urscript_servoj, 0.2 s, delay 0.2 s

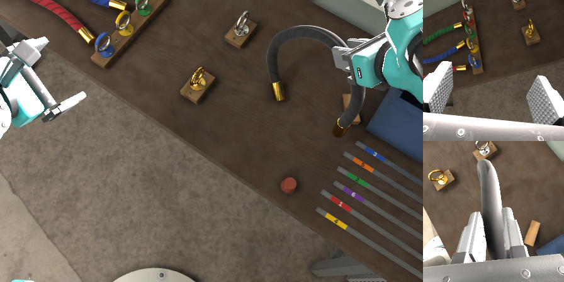R joints -1 34 88 25 34 109, 719 -220 1026, 43 53 -73, 77 -64 -1, 23. L joints -10 8 139 22 -22 110, 495 232 1048, 81 -21 -55, -49 -75 -44, 94. Camera 276 -120 1623, 32 11 -94, 34 -94 1
servoj([-0.0227, 0.5883, 1.5313, 0.4329, 0.5967, 1.9013]) # right
rq_move(193) # right
servoj([-0.1782, 0.1338, 2.4347, 0.3770, -0.3871, 1.9118]) # left
rq_move(0) # left

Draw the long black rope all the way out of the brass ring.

servoj([-0.0847, 0.7299, 1.4388, 0.4263, 0.5500, 1.9227]) # right
rq_move(219) # right
servoj([-0.1782, 0.1334, 2.4352, 0.3744, -0.3868, 1.9142]) # left
